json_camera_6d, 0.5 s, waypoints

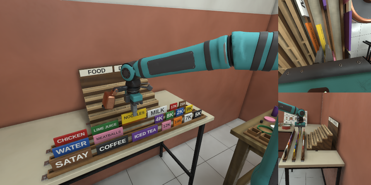R -26 107 701, 2 92 40, 45 35 -82, 7. Base. Camera 463, -2 -92 -40
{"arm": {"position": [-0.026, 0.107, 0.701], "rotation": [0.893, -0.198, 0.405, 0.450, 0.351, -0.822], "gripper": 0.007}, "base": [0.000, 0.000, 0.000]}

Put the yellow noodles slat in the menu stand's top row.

{"arm": {"position": [-0.179, -0.015, 0.781], "rotation": [0.893, -0.198, 0.404, 0.450, 0.352, -0.821], "gripper": 0.000}, "base": [0.000, 0.000, 0.000]}
